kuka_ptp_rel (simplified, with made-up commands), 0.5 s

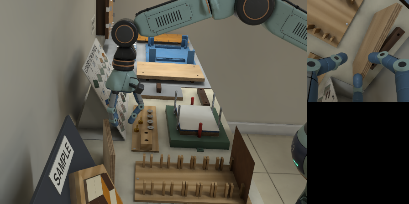R joints -10 55 53 6 67 -4, 659 141 175, 0 11 -99, 98 19 2, 42, tips 0 -29 146, 25 14 146, -25 14 147. Torso joints 321. Base. Camera 473 1139 671, 9 -91 -40, -99 -12 7

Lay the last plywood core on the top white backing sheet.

PTP_REL {A1 -3.51, A2 3.02, A3 -6.34, A4 -6.50, A5 -0.84, A6 0.02}
GRIP(41.7)
